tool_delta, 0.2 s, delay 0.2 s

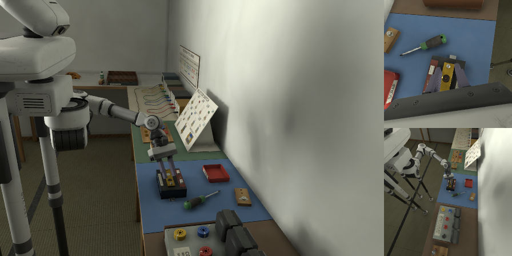R -53 619 1029, 35 81 -46, -80 0 -60, 32. Base. Camera 709, 2 37 93, 100 -7 0

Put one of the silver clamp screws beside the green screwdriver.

R500500528500500500493
